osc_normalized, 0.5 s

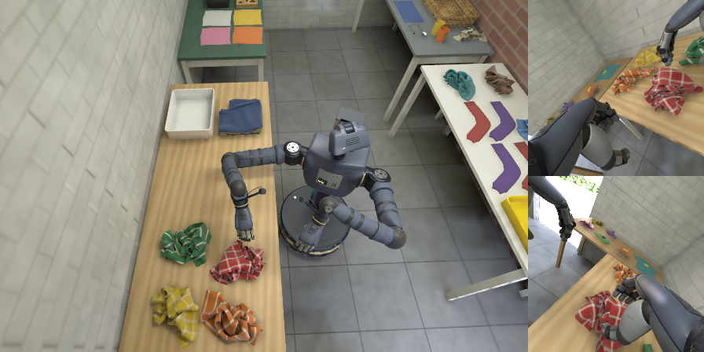R 551 -248 203, 6 15 -99, 86 49 13, 52, tips 15 13 125, 21 80 125, 4 80 125, -13 81 121, -28 83 110. L 509 -22 203, 11 -12 -99, -98 15 -13, 52, tips 15 -13 124, 21 -80 125, 4 -81 125, -13 -81 122, -27 -83 109. Base. Camera 955 -2 1423, -49 -21 -85, -39 92 -1

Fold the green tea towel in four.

[-0.004, -0.004, 0.000, 0.000, 0.000, 0.000, -0.08, 0.000, 0.000, 0.000, 0.000, 0.000, 0.000, 0.000, 0.000, 0.000, 0.000, 0.000, 0.000, 0.000, 0.000, 0.000, 0.000, -0.002, -0.004, 0.000, 0.000, 0.000, -0.10, 0.000, 0.000, 0.000, 0.000, 0.000, 0.000, 0.000, 0.000, 0.000, 0.000, 0.000, 0.000, 0.000, 0.000, 0.000, 0.113, -0.016, -0.460]
